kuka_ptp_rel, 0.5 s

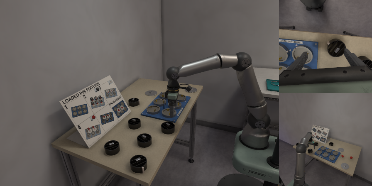R joints -9 17 23 86 -7 79 21, 488 220 122, 0 0 -100, -19 98 0, 106. Torso joints 355. Base. Camera 162 1132 699, 47 -77 -43, -87 -48 -8

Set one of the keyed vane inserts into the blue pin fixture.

PTP_REL {A1 -4.62, A2 6.79, A3 0.58, A4 -2.90, A5 -2.68, A6 -3.24, A7 3.66}
